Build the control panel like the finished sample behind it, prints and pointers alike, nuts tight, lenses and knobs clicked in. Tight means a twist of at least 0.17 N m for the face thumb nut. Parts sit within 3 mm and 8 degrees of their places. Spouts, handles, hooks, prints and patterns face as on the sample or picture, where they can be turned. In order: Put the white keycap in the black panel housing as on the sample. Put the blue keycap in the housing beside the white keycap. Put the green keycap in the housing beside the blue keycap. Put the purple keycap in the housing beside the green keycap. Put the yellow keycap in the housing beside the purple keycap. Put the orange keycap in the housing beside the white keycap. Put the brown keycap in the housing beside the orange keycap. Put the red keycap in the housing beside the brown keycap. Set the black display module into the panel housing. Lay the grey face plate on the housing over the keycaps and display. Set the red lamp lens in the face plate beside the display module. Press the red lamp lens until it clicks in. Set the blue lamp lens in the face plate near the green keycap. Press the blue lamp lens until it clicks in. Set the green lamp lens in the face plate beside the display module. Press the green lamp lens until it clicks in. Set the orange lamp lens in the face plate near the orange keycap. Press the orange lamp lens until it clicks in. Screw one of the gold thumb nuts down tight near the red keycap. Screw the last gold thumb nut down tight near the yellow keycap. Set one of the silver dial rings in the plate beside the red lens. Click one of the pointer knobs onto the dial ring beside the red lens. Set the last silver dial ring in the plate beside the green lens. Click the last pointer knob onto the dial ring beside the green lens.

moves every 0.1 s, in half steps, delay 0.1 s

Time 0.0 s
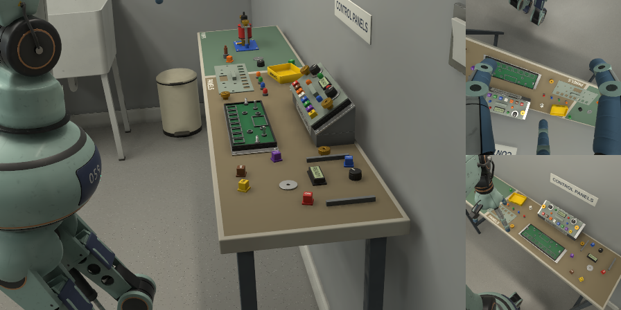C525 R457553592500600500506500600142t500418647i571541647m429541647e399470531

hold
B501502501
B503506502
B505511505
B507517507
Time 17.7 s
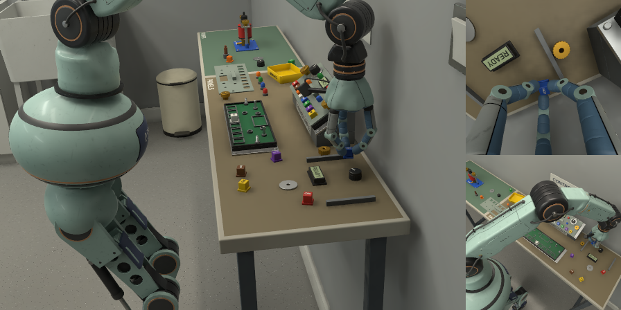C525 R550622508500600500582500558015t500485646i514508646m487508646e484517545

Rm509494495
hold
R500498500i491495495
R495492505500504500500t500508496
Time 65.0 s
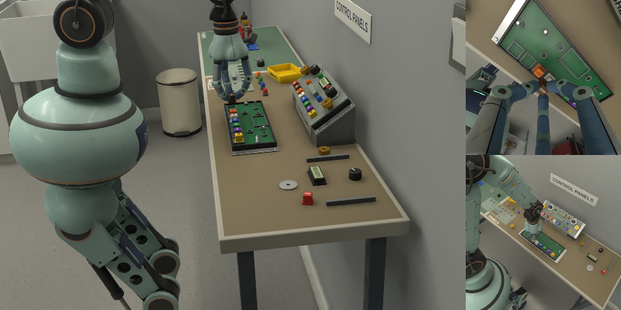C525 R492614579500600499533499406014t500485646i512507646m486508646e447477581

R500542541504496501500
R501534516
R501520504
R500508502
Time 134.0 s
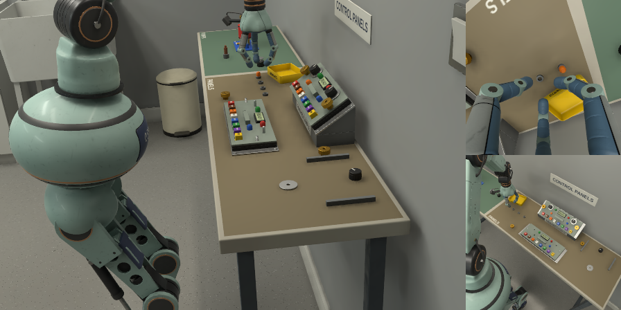C525 R511618654500600499582501558037t500473647i523513647m477513647e465495616

R501518525
R500508508
R502502502
hold
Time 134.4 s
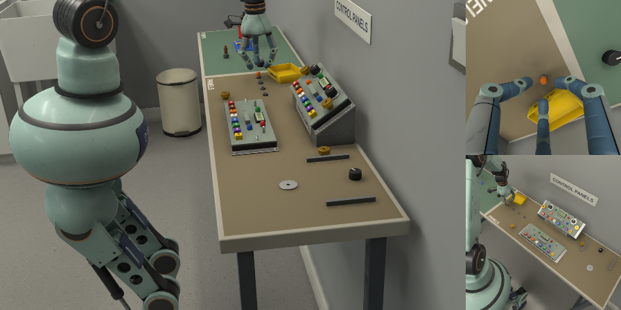C525 R511621660500600500583501557037t500473647i523513647m477513647e466497618

hold
R498510500t500505500i495497500m505497500
R498518500
R498526500t500505500i495497500
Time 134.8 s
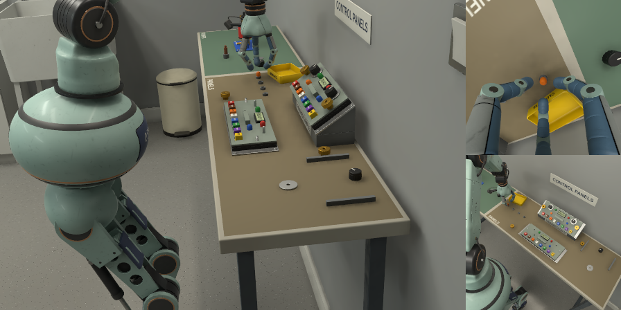C525 R511623660499600500582501557030t500477647i520512647m480511647e467498619

R500528500t500505500i495497500m505497500
R500524500t500505500i495497500m505497500
R500516500t500505500i495497500m505497500
Rt500505500i495497500m505497500
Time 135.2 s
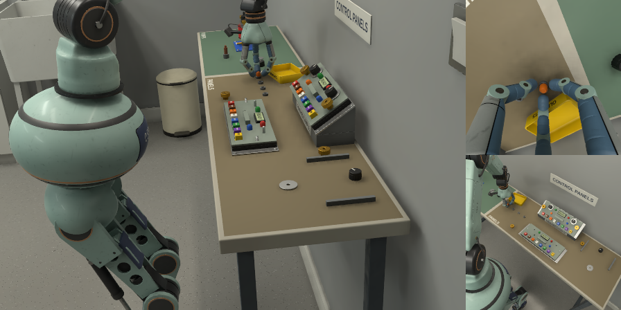C525 R511628660499600500582501557018t500482647i515509647m485508647e469501620

Rt500505500i495497500m505497500
Rt500505500i495497500m505497500
Rt500505500i494497500m505497500
Rt500502499i496497498m504498498
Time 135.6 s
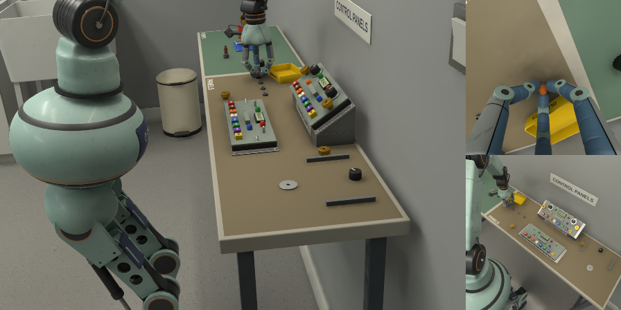C525 R511628660500600500582500557010t500487647i511507648m489506648e469501620

Rt500505496i492495494m508495494
Rt500507496i490494493m510495493
Ri491495494m509495494
Rm508496496
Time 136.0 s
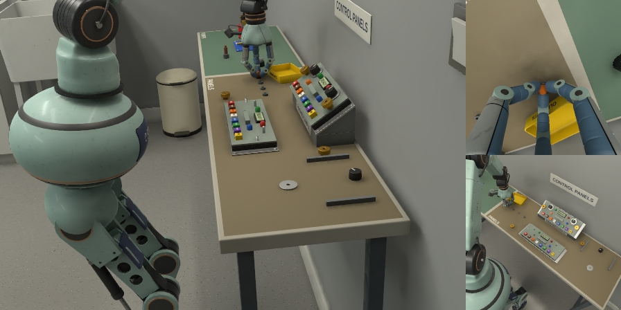C525 R511628660500600500582500557008t500487646i510506647m490506646e469501620

hold
R500496500t500506497
R500490500
R500482500
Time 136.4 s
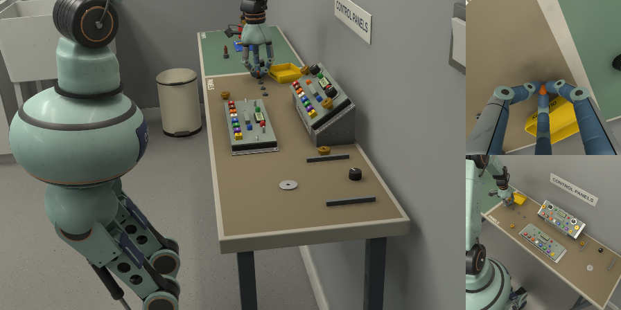C525 R511627660500600500582501557008t500487646i510506647m490506647e468500620

R500478502
R500480502
R500486500
R500492500
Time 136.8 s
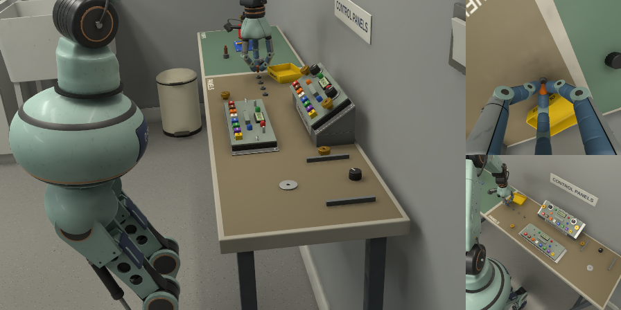C525 R511623660500600500582500557008t500487646i510506647m490506647e467498619

hold
hold
R499492494
R498480481500496500500
R493464454500490500500
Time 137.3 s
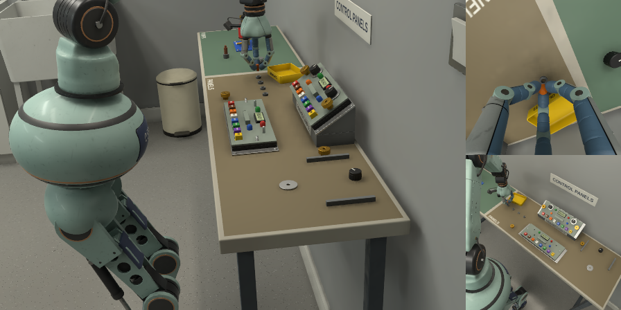C525 R511621659500600500582500557008t500487646i510506647m490506647e466496617

R488454424500486500500
R486464397500482500500
R483482380500478500500
R480494372498476502500
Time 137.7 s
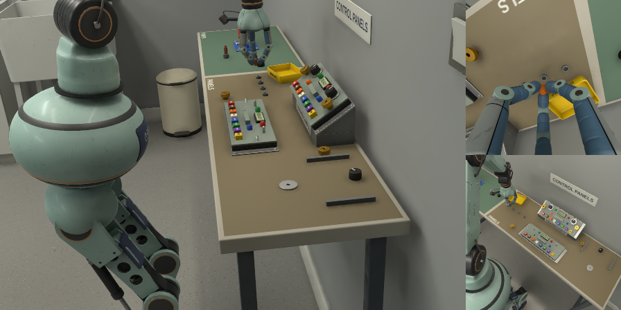C525 R508613641500600501575500566008t500487646i510506647m490506647e459486604

R479498369498474502500
R479500369498474500500
R479502367498474500500
R479510369498476502500
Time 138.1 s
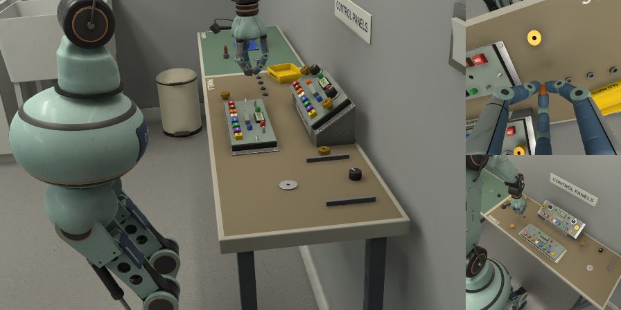C525 R504613613500600501561499579008t500487646i510506647m490506647e454481591

R480518372498476502500
R483532389498478500500
R487540410498482500500
R491534443498490500500
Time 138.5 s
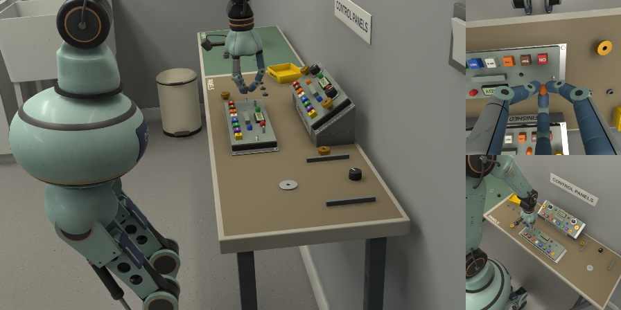C525 R500618587500600501546499589008t500487646i510506647m490506647e456481583

R496520471498494500500
R498510489
hold
hold
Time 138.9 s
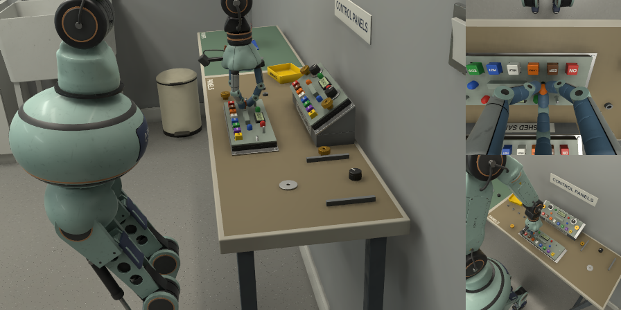C525 R499622581500600500543500590008t500487646i510506647m490506647e458483581

Rm507495496
hold
R500504500
R500508500
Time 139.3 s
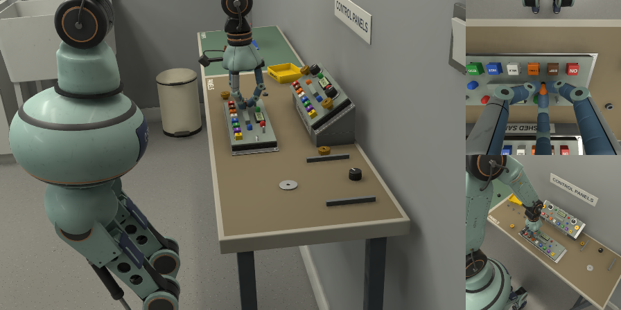C525 R499622581500600500543500590008t500487646i510506647m490506647e459483582

R500508500
R500506500
R500506500
R500506500
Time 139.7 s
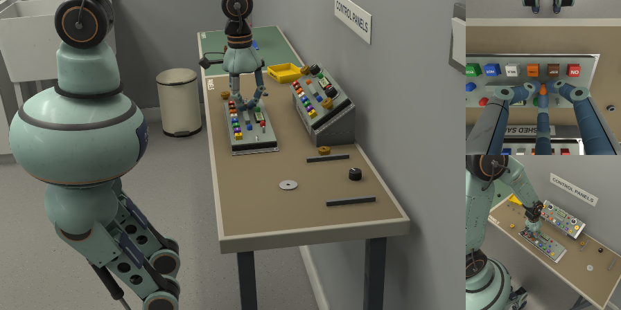C525 R499624581500600500543500590008t500487646i510506647m490505647e460484582

hold
hold
hold
Rt500503498i496497498m504498498
Rt500501500i499500500m501500500
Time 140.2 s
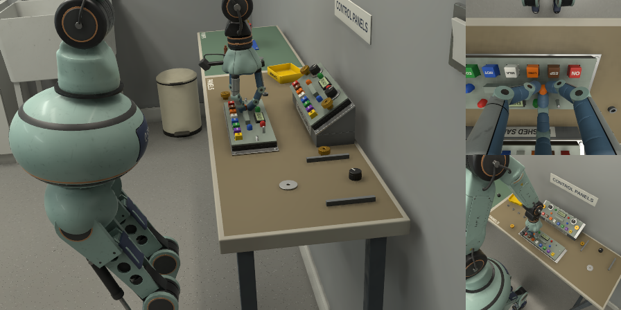C525 R499624581500600500543500590008t500487646i510506647m489506647e460484582

Rt500498500i502501500m498501500
R500498500t500497500i503502500m497502500
R500494500
R500490500
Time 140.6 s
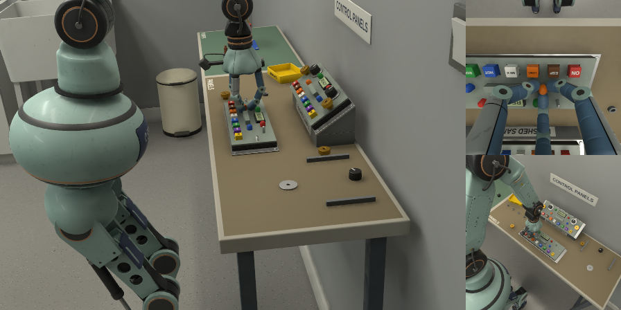C525 R499624581500600500543500590014t500484647i513507647m487507647e460483582

R500486498i502501500m499501500
R500484498
hold
R500498500
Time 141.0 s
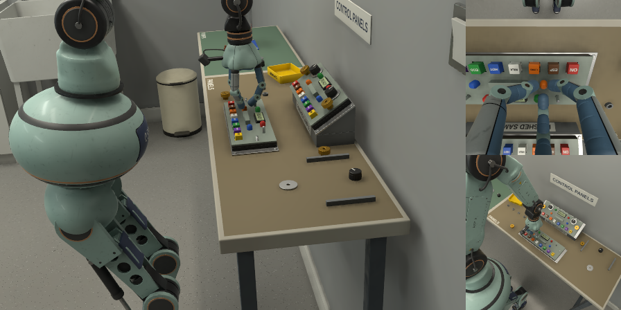C525 R499621581500600500543500590017t500484646i514508647m486508647e457482581

R500500500
hold
Rt500505500i495497500m505497500
hold
R500502500t500505500i495497500
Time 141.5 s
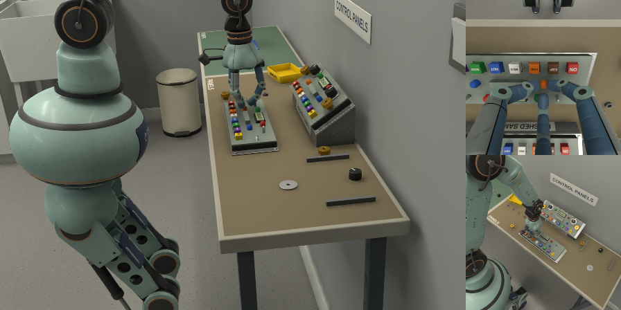C525 R499621581500600500543500590010t500487647i512507647m489506647e457482581

Rt500505500i495497500m505497500
Rt500505500i495497500m505497500
Rt500505500i495497500m505497500
Rt500505500i496497499m504498499
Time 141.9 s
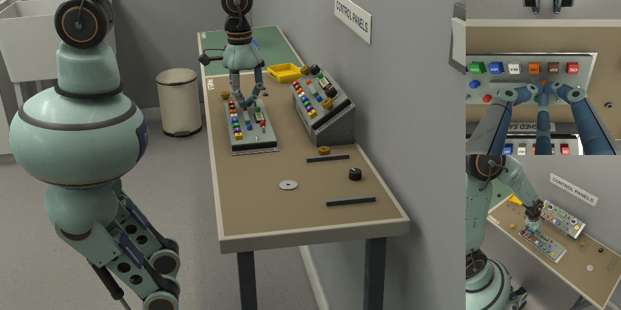C525 R499621581500600500543500590001t500492647i507504648m493504648e458482581

Rt500504498i493496496m507496496
Rt500505497i493496496m507496496
R500504500t500505497i493496496m507496496
R500508500
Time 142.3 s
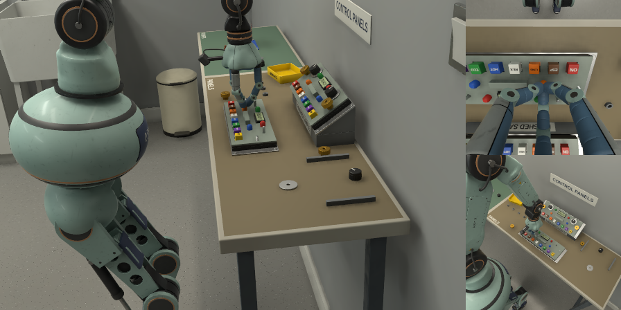C525 R499621581500600500543500590000t500493647i506504647m494504648e458482581

R500514500
R500520500t500507497i490494495m510494495
R500526500
R500532500m509493495
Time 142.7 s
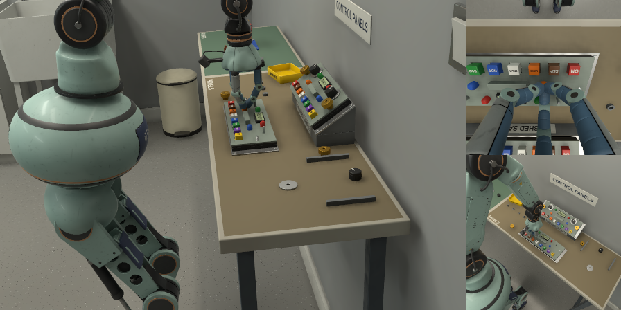C525 R499622581500600500543500590000t500494646i506506648m495505648e459483581

R500536500
hold
R502526502
R502516502
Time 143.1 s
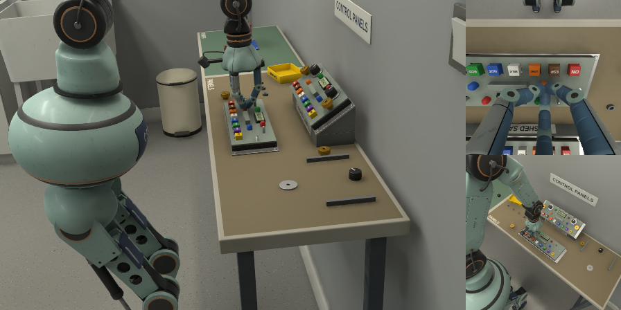C525 R499622581500600500543500590000t500494646i506506648m495506648e459483581

R500504500
R500494500
R500492500
hold
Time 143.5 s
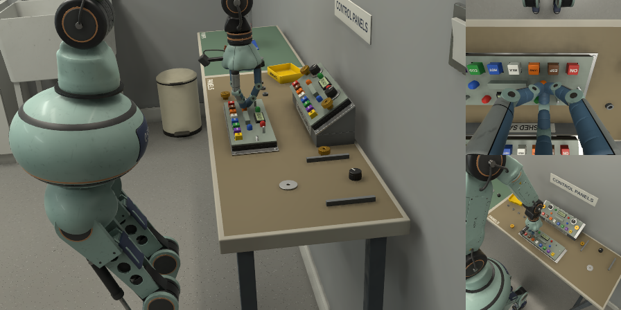C525 R499621581500600500543500590000t500493647i506504648m495504648e458482582

Rt500508496i490493493m510493493
Ri489493493m512493493
R500498500i488493492
R499490506500496500500t500500498i496498496m504498496
R495482513500490500500t500485500i511506499m489506499
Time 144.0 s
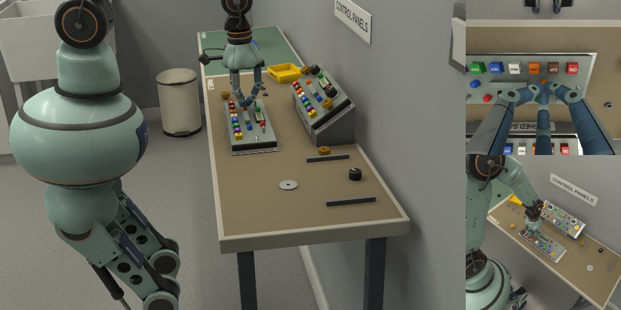C525 R499620582500600500542500591000t500493647i506504648m494503648e457482582

R489478535500474500500t500478499i521512499m479512499
R483478558500456500500t500477500i521512500m479513500
R474486579500438502500t500486500m485509500
R470496592500426502500
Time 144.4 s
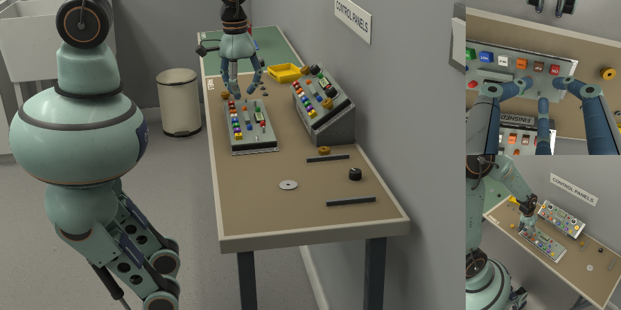C525 R495616593500600500512501599044t500469646i526515647m475515646e451479586

R469500598500422500500
R469502596502424500500i501501500
R473514584502434500500
R478524569502448500500
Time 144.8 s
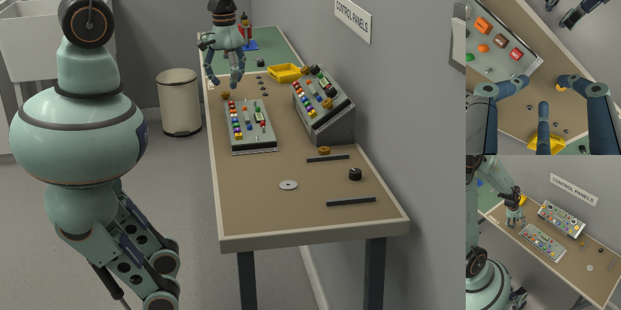C525 R489617613500600499458501591049t500467647i528516647m472516646e450479593

R487524544502466500500
R494518521502482500500
R496510507
hold
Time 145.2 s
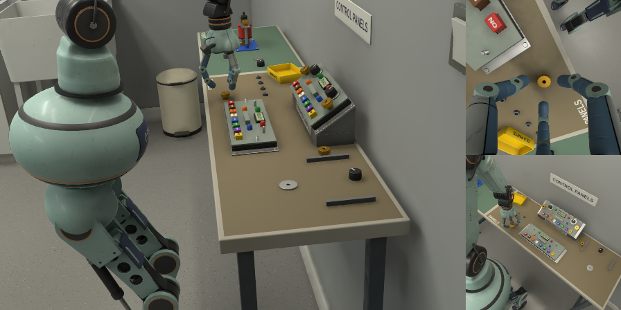C525 R487621619500600500443500582049t500467647i528516647m472516646e453481598

hold
hold
R500508498500502500500t500505500i496497500m504498500
R500518498500504500500
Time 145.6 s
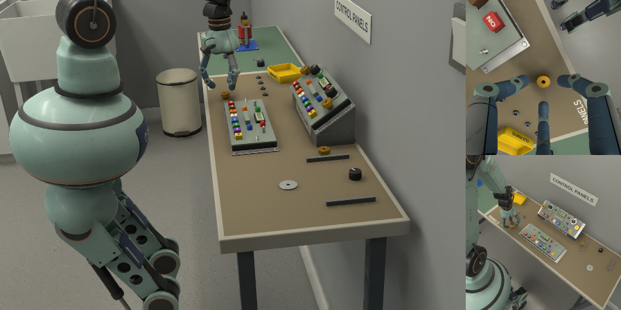C525 R487621619500600500444500583048t500468647i528516647m472516646e453481598

R500526498t500505500i496498500m504498500
R500530500500502500500t500505500i496498500m504497500
R498524500500502500500t500505500i496498500
R498516500500502500500t500505500i496498500m504498500
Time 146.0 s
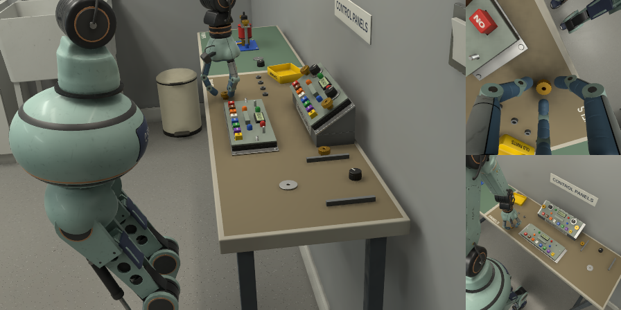C525 R487627619500600500445500584035t500475647i523513647m477513646e458485600

Rt500505500i496498500m504498500
Rt500505500i496498500m504498500
Rt500505500i496497500m504498500
Rt500505500i496497500m504498500
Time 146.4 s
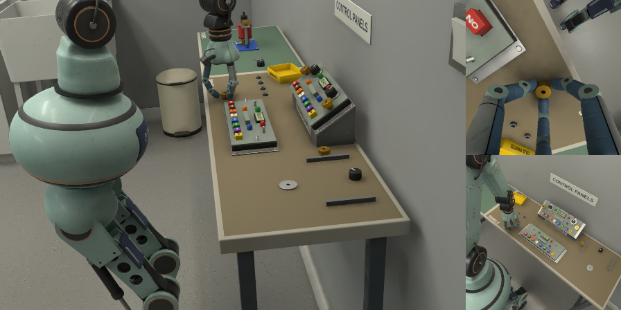C525 R486628619500600500446500584025t500481647i518511647m482511646e459485600

Rt500505500i496497500m504498500
Rt500501500i495498500m500499500
Rt500503498i496498498m504497498
Rt500507496i491495495m509494495
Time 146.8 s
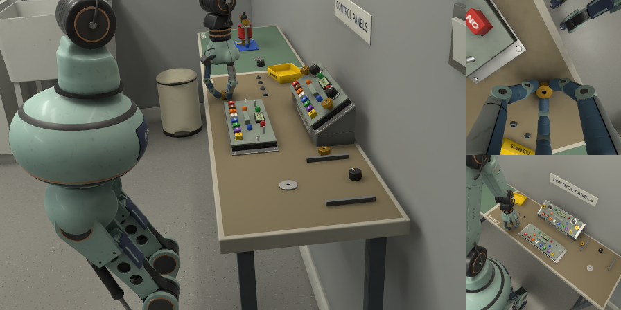C525 R486628619500600500446500584021t500483647i516509647m482510647e458485600

Rt500510495i489493493m513493493
Rt500508496i491494495m510495495
R500496500t500507497m509495496
R500490500
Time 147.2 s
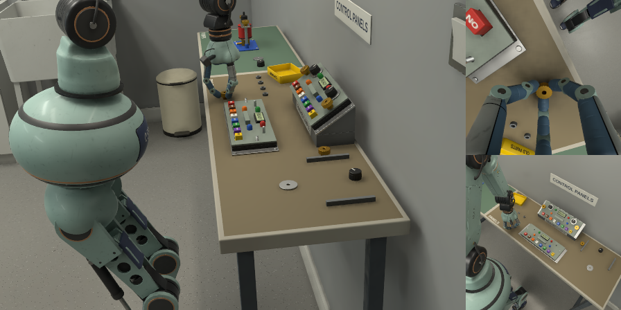C525 R486628619500600500446500584019t500484646i516509646m484510646e458485600

R500482500
R500478500
R500480500
R500484500
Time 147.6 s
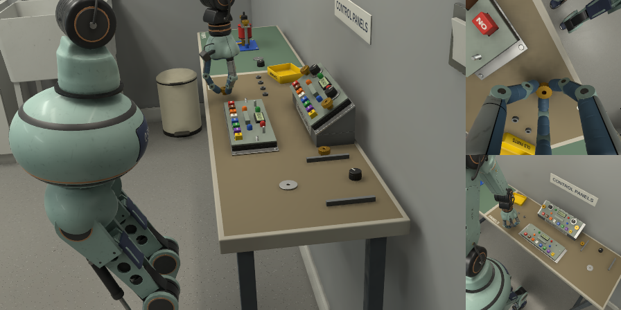C525 R486623619500600500446500584019t500484646i516509646m484509646e455482598

hold
hold
R502500500
hold
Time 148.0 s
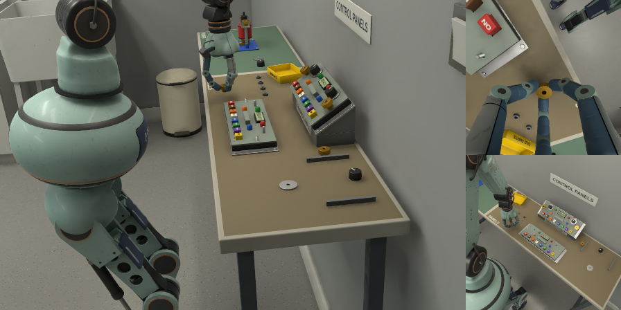C525 R487622619500600500446500584019t500484646i516509646m484509646e454482598

R500498498
R501490496500496500500
R506480489500490500500
R518470473500478500500
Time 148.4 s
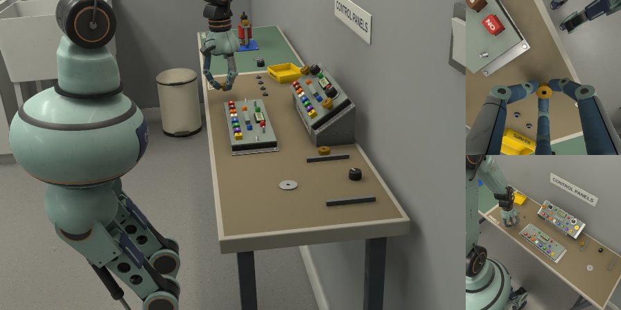C525 R487620618500600500443500582019t500484646i516509646m484509646e453481597

R529464455500462500500
R541476439500448500500
R546490430500440500500
R543502435498444500500t500509496i489493494m511494495
